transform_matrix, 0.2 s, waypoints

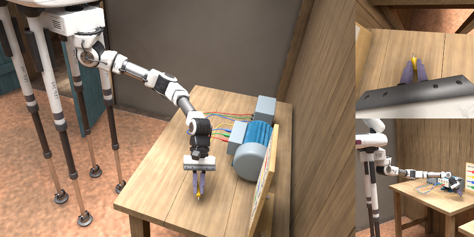R 925 -139 53, 34 -47 -81, -81 -58 0, 12. Base. Camera 1220 -712 795, -47 68 -57, 81 59 3
matrix: 0.472 -0.813 0.342 0.925 -0.662 -0.583 -0.471 -0.139 0.582 -0.004 -0.813 0.053; gripper: 0.012
base: 0.000 0.000 0.000

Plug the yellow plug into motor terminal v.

matrix: 0.585 -0.693 0.422 0.914 -0.565 -0.721 -0.401 -0.110 0.582 -0.004 -0.813 0.080; gripper: 0.000
